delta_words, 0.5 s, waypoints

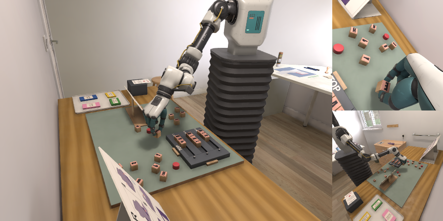R -29 445 728, 0 100 -1, -64 0 -77, 9, tips 15 30 124, 15 63 126, 7 45 63, -10 43 56, -22 42 51. Base. Camera 534, 1 44 90, 100 -2 0

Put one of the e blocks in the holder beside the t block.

R right 113 down 1 near 25 cw 21 close 9t501514496i502486496m500500500r500500500l501499500 B500500500
